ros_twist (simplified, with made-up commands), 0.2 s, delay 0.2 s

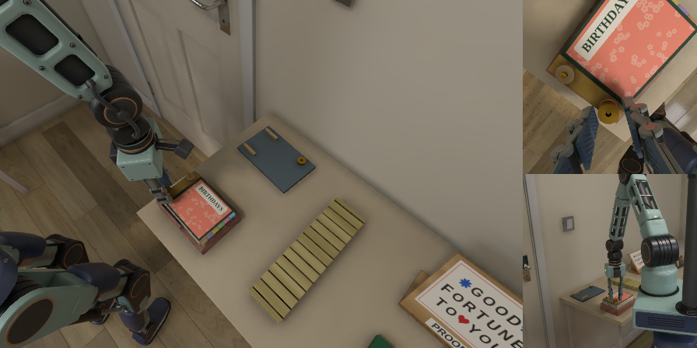R 273 -277 97, 1 1 -100, -87 -50 -2, 32. Base. Camera 56 -579 676, 49 17 -86, 35 -94 2

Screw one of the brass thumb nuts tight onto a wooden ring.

twist: {linear: {x: 0.000, y: -0.002, z: 0.002}, angular: {x: 0.00, y: 0.00, z: 0.00}}
gripper: {position: 0.015}
cmd_vel: {linear: {x: 0.000, y: 0.000}, angular: {z: 0.00}}
